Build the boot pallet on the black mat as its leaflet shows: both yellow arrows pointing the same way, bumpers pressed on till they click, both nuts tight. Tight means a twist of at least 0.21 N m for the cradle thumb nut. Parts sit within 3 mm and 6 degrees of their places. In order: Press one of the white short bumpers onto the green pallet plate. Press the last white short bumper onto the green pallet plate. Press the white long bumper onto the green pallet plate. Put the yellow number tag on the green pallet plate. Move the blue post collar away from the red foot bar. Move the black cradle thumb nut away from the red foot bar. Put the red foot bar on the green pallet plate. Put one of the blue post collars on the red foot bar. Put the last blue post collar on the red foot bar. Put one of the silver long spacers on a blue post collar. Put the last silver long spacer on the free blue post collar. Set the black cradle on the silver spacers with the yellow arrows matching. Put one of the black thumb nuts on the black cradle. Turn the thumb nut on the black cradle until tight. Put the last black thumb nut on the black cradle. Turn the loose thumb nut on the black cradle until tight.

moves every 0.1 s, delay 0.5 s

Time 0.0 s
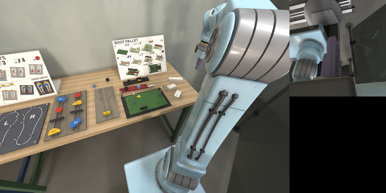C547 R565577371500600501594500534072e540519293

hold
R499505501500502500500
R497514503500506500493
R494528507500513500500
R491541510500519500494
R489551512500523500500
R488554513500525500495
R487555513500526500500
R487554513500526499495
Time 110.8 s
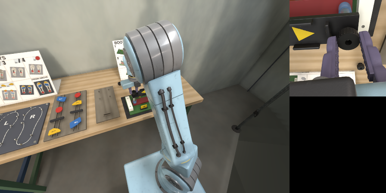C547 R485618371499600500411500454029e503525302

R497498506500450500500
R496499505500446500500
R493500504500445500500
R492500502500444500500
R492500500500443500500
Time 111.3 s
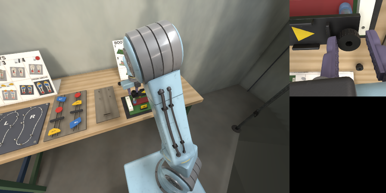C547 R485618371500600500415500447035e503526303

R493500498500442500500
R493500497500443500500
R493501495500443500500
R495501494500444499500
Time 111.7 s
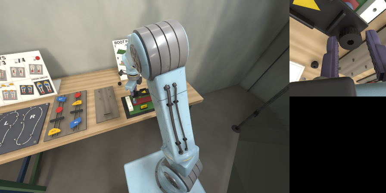C547 R483617373499600501478501403035e507526306

R496500493500444499500
R497500493500444500500
R499500493500445500500
R501500493500446500500
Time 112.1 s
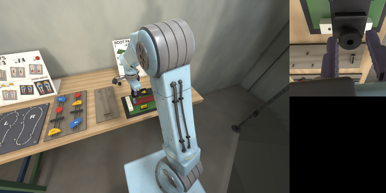C547 R480617372499600501559501419035e510526308

R503500493500447500500
R504500493500448500500
R505500495500449500500
R506500496500448500500
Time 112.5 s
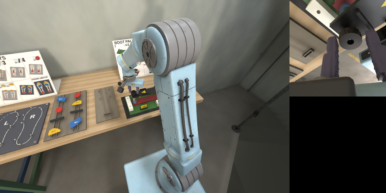C547 R478617370499600501599501490035e513525308

R506500497500448500500
R506500498500449500500
R507500499500449500500
R507500500500450500500
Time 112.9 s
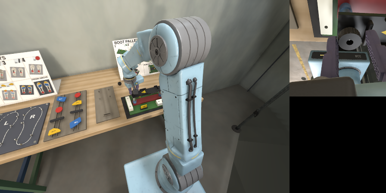C547 R479617366499600501576501565035e517524307

R507500502500450500500
R506501503500450500500
R505501504500451500500
R503500506500449500500
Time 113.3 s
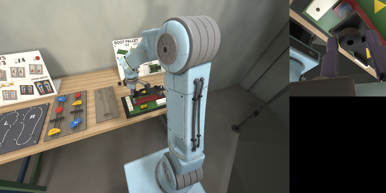C547 R481617365499600500509500600035e521523308

R502500507500450500465
R501500505500465500500
R500500502500487500500
hold
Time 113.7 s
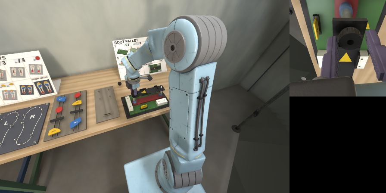C547 R484617366499600500439500579035e524523309

R500500500500500500500
hold
R500500500500502500500
R499500498500518500500
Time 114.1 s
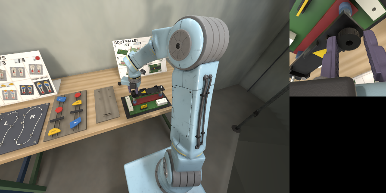C547 R485618368500600500403499524028e527524312

R498501496500538500500
R497501496500549500500
R496501496500551500500
R495501497500551500500
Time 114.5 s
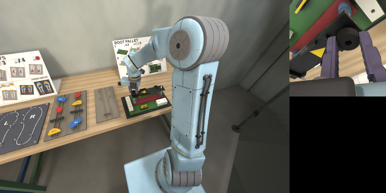C547 R485618368500600500402499521026e527524312

R494501498500551500500
R494501499500552500500
R494501500500552500500
R494501502500552500500
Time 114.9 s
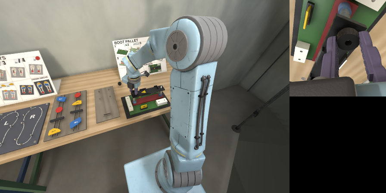C547 R484618367500600500423500564026e525524310

R495501503500552500500
R495501504501551500500
R496501505501551500500
R497501506500552500500
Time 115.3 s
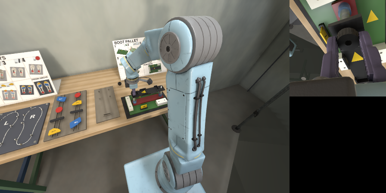C547 R482618366499600500490500600026e521524308

R498501506500553500500
R499501507500554500500
R500501507500555500500
R502501507500554500500
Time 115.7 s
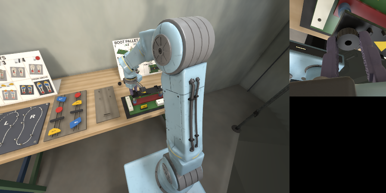C547 R480618366499600500563500578026e518524308

R503501506500555500500
R504501505500554500500
R505501505500555500500
R506501503500555500500
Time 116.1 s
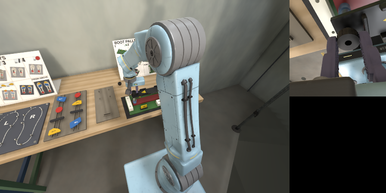C547 R479618369499600500600501510026e514525308

R507501502500555500500
R507501501500554500500
R507501500500553500500
R507501498500554500500
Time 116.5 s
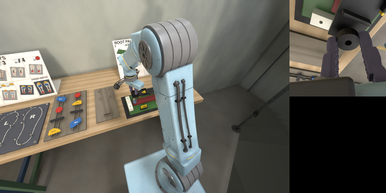C547 R480618371499600500575501434026e510525308

R506501497500555500500
R505501496500555500500
R504501495500553500500
R503501496500534500500
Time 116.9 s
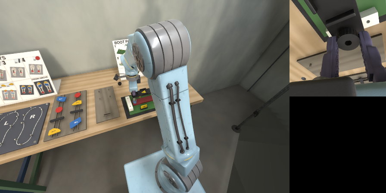C547 R482618372499600501503501400026e507526306

R501501498500513500500
hold
hold
R500501500500499500515
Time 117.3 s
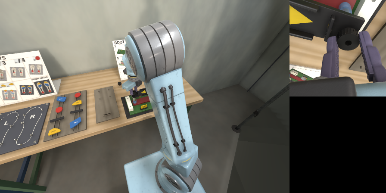C547 R484618371499600501430500429026e504526303

R500501500500499500509
hold
hold
R500500500500497500500
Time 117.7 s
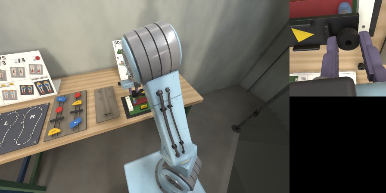C547 R485618371499600501411500455026e502526302

R499499503500479500500
R498498506500458500500
R497498506500448500500
R495499504500446500500
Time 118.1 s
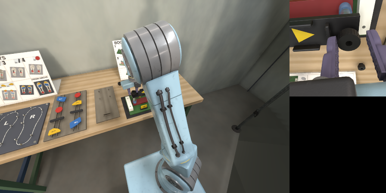C547 R485618371499600501411500454035e502526302

R493500503500445500500
R492500502500444500500
R492500500500443499500
R493500498500443499500
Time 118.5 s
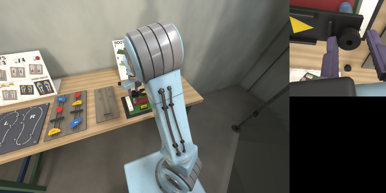C547 R485618372499600501430500428035e504526304

R493500496500443500500
R494500495499443500500
R495501494500445500500
R496501493500445500500
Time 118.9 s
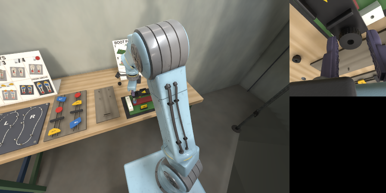C547 R482618373499600501506501400035e507526306

R499500492500445500500
R500500493500445500500
R501500493500447500500
R502500493500448500500
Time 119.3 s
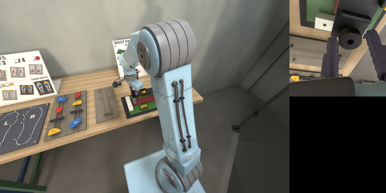C547 R479617372499600500579501439035e510526308

R504500494500447500500
R505500495500448500500
R506500496500448500500
R507500497500448500500
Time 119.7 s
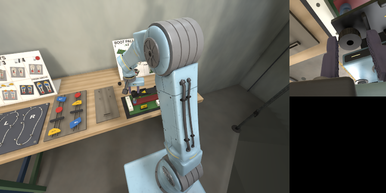C547 R478618369499600500599501517035e514525308

R507500498500449500500
R507500500500449500500
R507500501500450500500
R507501502500450500500
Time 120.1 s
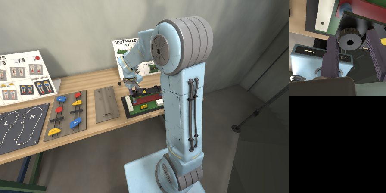C547 R480618366499600500558501582035e518524308

R506500503500450500500
R505500505500450500500
R503500506500450500500
R501500506500453500465
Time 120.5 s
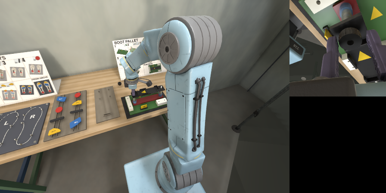C547 R482618365499600500484500599035e522523308

R500500504500472500500
hold
R500500500500499500500
hold
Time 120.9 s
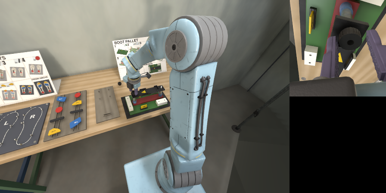C547 R485618367500600500421500562035e525524310

hold
R500500499500505500500
R499501498500524500500
R498501496500542501500
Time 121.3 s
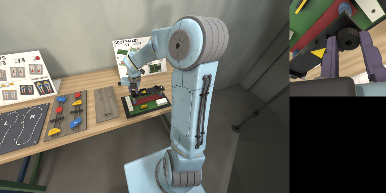C547 R485618368500600501402500522027e527524312

R496501496500550501500
R496501496500552500500
R495501497500552500500
R494501498500552500500
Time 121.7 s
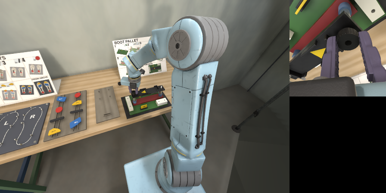C547 R485618368500600501403500524026e527524312

R494501500500553500500
R494501501501552500500
R494501502501552500500
R495501503501551500500
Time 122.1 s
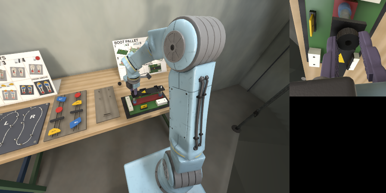C547 R484618366500600500441500581026e523524309

R495501504501552500500
R496501505500552500500
R497501506500553500500
R498501506500553500500
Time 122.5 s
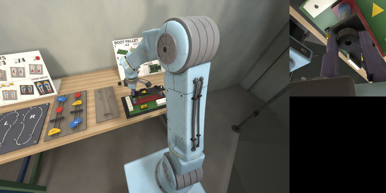C547 R481618366499600500516500599026e520524308

R499501506500553500500
R501501506500554500500
R502501506500555500500
R503501506500555500500
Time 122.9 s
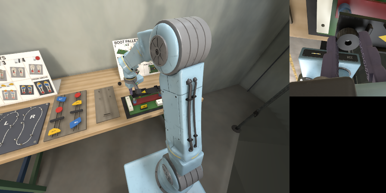C547 R479618367499600500580501560026e516524308

R504501505500554500500
R505501504500555500500
R506501503500556500500
R506501502500556500500
